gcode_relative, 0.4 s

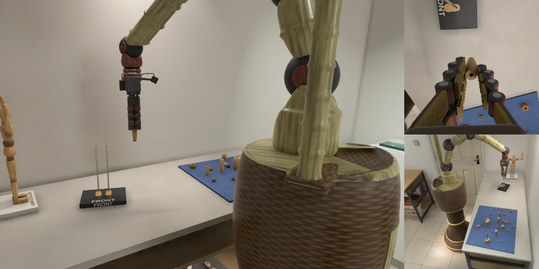R 669 -30 1102, 0 -2 -100, 74 -67 1, 17. Base. Camera -144 776 1341, 52 -82 -24, -84 -54 3

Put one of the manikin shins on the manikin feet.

G91 G1 X40.4 Y83.0 Z17.1 A0.0 B0.0 C0.0 S0.0
